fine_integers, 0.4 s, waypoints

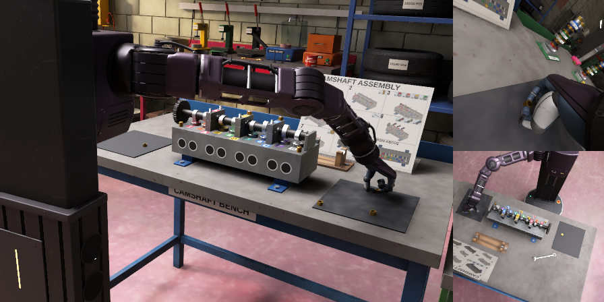R 479 -619 -2, 0 0 -100, 42 -91 0, 4, tips 14 26 90, 15 49 91, 5 37 60, -8 34 53, -18 33 49. Base. Camera -676 -611 445, 89 34 -31, 37 -93 5
47920,-61858,-215,30679,6763,-75,403,1445,2610,8988,1529,4884,9114,528,3662,5976,-842,3424,5286,-1771,3256,4853,0,0,0

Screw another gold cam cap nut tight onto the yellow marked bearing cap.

47920,-61858,3785,30674,6822,59,0,1530,3313,8796,1629,4184,8814,531,3664,5519,-842,3424,5086,-1723,3259,4546,12,-16,-8
